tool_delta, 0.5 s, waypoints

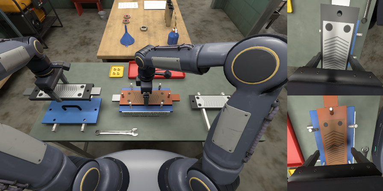R 12 523 376, 0 100 0, 0 0 -100, 104. L -372 475 355, 0 100 0, 0 0 -100, 88. Base. Head 0 55. Camera 1452, 0 82 57, 100 0 0

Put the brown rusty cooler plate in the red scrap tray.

R500501523 L500500498500500500490 B500500500
